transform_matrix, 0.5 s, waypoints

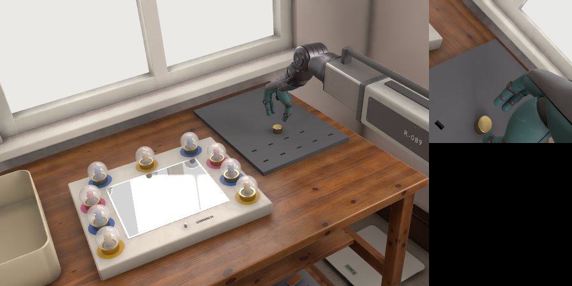R 697 -253 858, 0 0 -100, 97 -23 0, 42, tips 15 19 122, 24 76 123, 6 76 123, -9 32 78, -18 32 71. Base. Camera 13 777 1566, 57 -62 -54, -77 -63 -10
matrix: 0.233 0.972 -0.001 0.697 0.972 -0.233 0.002 -0.253 0.001 -0.002 -1.000 0.858; gripper: 0.042; thumb: 0.015 0.019 0.122; index: 0.024 0.076 0.123; middle: 0.006 0.076 0.123; ring: -0.009 0.032 0.078; little: -0.018 0.032 0.071
base: 0.000 0.000 0.000

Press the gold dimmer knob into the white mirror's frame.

matrix: 0.240 0.971 0.007 0.701 0.971 -0.240 -0.001 -0.256 0.001 0.007 -1.000 0.847; middle: 0.006 0.076 0.122; ring: -0.009 0.031 0.078; little: -0.017 0.032 0.071
